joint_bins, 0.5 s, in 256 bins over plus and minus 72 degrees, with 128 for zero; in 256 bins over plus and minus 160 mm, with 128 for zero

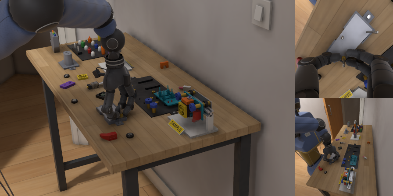R joints 133 39 -125 124 -68 23 122, 631 -209 14, 0 0 -100, 68 74 0, 12, tips 0 -19 158, 15 15 159, -15 17 160. Torso joints 404. Base. Camera 450 -1667 759, 17 89 -42, 98 -21 -5

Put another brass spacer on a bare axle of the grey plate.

133 126 131 124 125 136 128 22 128 128 128 128 128 129 128 128 128 128 128 128 128
